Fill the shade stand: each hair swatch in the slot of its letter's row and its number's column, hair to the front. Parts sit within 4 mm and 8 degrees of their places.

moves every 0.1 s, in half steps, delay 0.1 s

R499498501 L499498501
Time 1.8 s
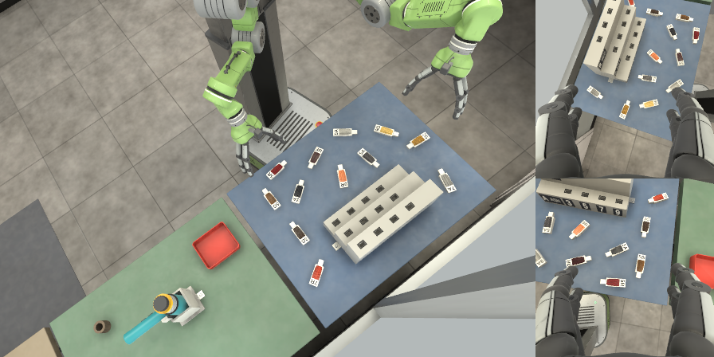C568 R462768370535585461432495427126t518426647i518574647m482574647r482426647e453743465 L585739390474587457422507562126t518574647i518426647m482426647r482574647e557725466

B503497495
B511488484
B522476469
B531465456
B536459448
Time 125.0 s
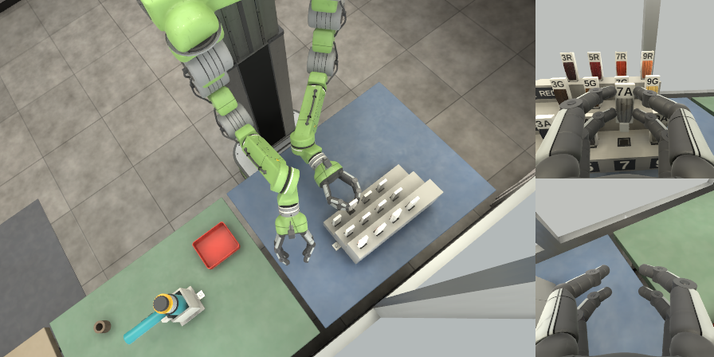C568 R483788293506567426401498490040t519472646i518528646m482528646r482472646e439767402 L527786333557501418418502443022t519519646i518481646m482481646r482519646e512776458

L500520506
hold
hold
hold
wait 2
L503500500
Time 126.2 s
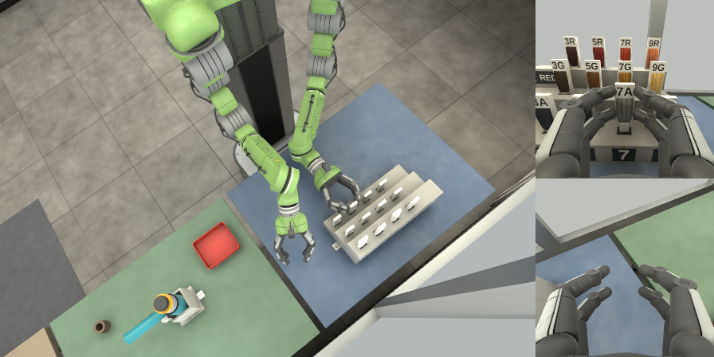C568 R483788293506567426401498490040t519472646i518528646m482528646r482472646e439767402 L528792333558500419419500442022t519519646i518481646m482481646r482519646e512776457

L499508501
L500506503
L500504503
hold
hold
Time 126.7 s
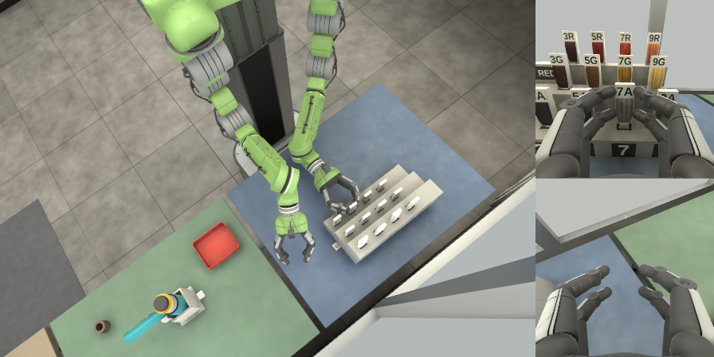C568 R483788293506567426401498490040t519472646i518528646m482528646r482472646e439767402 L528793333558500419419500442022t519519646i518481646m482481646r482519646e512776456

L500506503t500491497i500513496m500513496r500487496
L500512503t500499500i500501500m500501500r500499500
L500512503t500501500i500499500m500499500r500501500
L500506500t500501500i500499500m500499500r500501500
Lt500502499i500499499m500499499r500502499
L500500503t500502500i500498500m500498500r500502500
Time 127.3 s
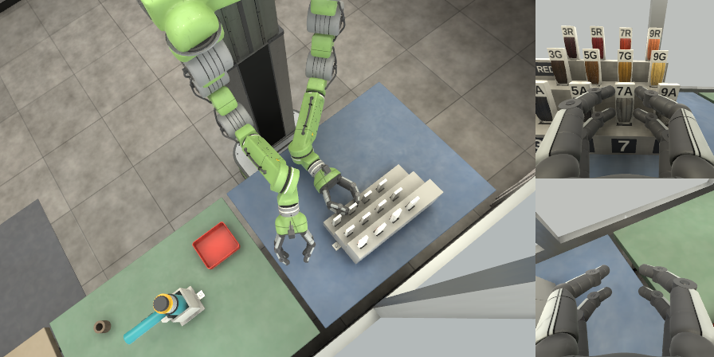C568 R483788293506567426401498490040t519472646i518528646m482528646r482472646e439767402 L527796333558500419419500442026t519521646i518478647m482479646r482521646e511776455

L497496508t500507500i500493500m500493500r500507500
L490490515i500494500
L479478530
L471466543t500502500i500498500
L464454552t500507500i500493500m500493500r500507500
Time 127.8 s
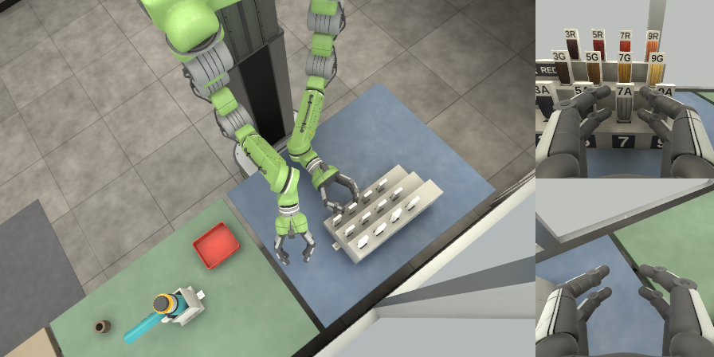C568 R483788293506567426401498490040t519472646i518528646m482528646r482472646e439767402 L524793337558500419419500442039t519528646i518472646m482472646r482528646e513776461

L460446556t500509500i500490500m500491500r500510500
L463444554m500492500
L468446548
L473452541
L476456536
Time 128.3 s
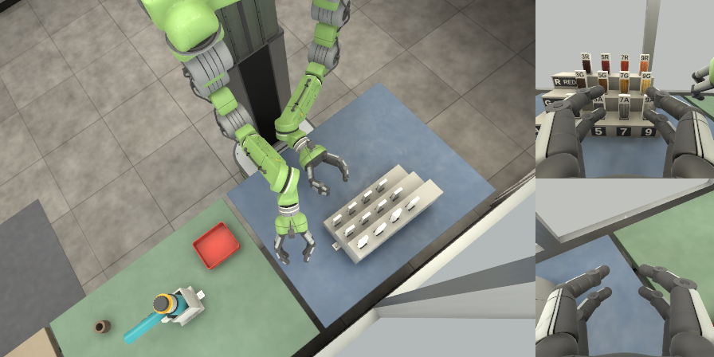C568 R483788294506567426401498490040t519472646i518528646m482528646r482472646e439767402 L515779350558500419419500442058t519537646i518463646m482463646r482537646e516775469

L481466526
L487478518
L493488510
L498494504
hold
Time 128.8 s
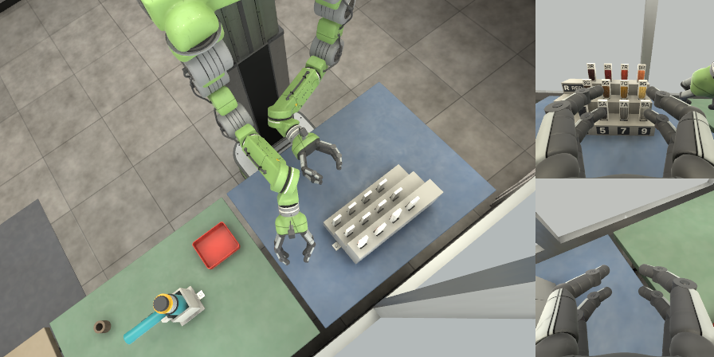C568 R483788294506567426401498490040t519472646i518528646m482528646r482472646e439767402 L511773355558500419419500442058t519537646i518462646m482463646r482538646e517774470

hold
hold
hold
hold
hold
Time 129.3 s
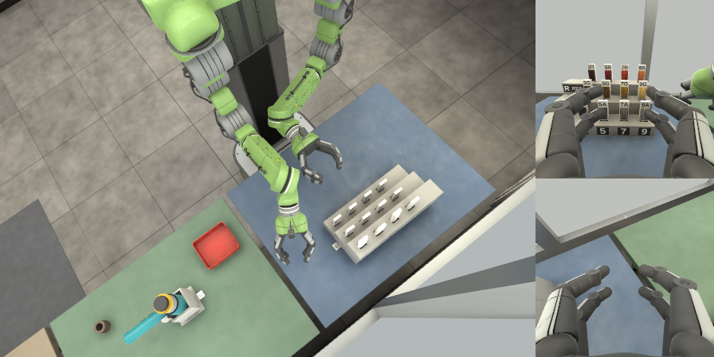C568 R483788293506567426401498490040t519472646i518528646m482528646r482472646e439767402 L512773355558500419419500442058t519537646i518462646m482463646r482538646e517774470

hold
hold
hold
hold
hold
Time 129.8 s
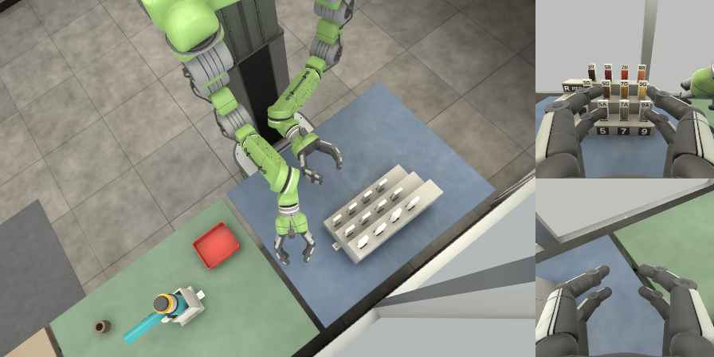C568 R483788293506567426401498490040t519472646i518528646m482528646r482472646e439767402 L512773355558500419419500442058t519537646i518462646m482463646r482538646e517774470

hold
hold
hold
hold
hold
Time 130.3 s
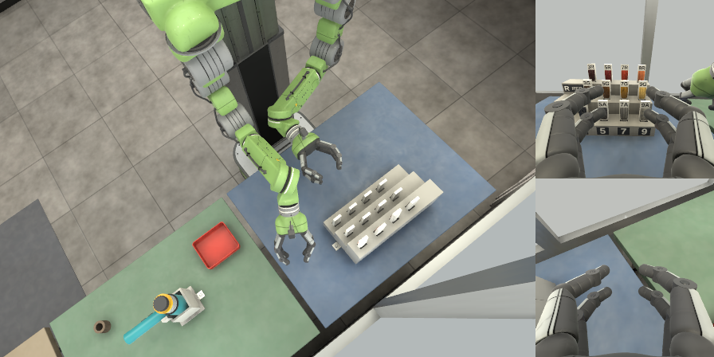C568 R483788293506567426401498490040t519472646i518528646m482528646r482472646e439767402 L512773355558500419419500442058t519537646i518462646m482463646r482538646e517774470

done
